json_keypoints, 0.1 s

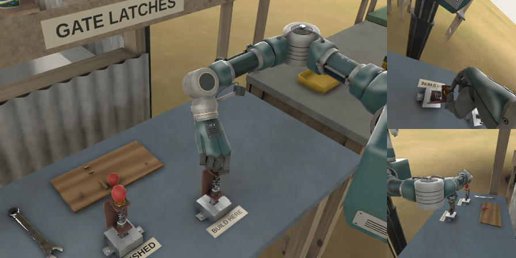R 419 34 154, 1 0 -100, -81 59 -1, 5, tips 17 32 106, 18 60 108, 6 45 62, -10 43 56, -22 42 51. Base. Camera 102 683 837, 41 -68 -61, -84 -55 5
{"arm": {"points": [418.6, 34.8, 273.8, 429.5, 26.7, 153.9, 409.1, 41.7, 153.7], "thumb": [17.4, 32.2, 106.5], "index": [18.3, 59.8, 108.1], "middle": [6.2, 45.3, 62.4], "ring": [-10.0, 43.3, 55.6], "little": [-21.9, 42.0, 50.6]}, "base": [0.0, 0.0, 0.000]}

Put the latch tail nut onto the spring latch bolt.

{"arm": {"points": [420.3, 32.6, 273.6, 424.3, 23.8, 153.5, 416.1, 42.0, 153.6], "thumb": [17.8, 37.4, 104.2], "index": [20.0, 50.3, 103.2], "middle": [6.3, 44.5, 62.9], "ring": [-10.3, 42.7, 55.9], "little": [-21.5, 42.0, 50.5]}, "base": [0.1, 0.1, 0.000]}
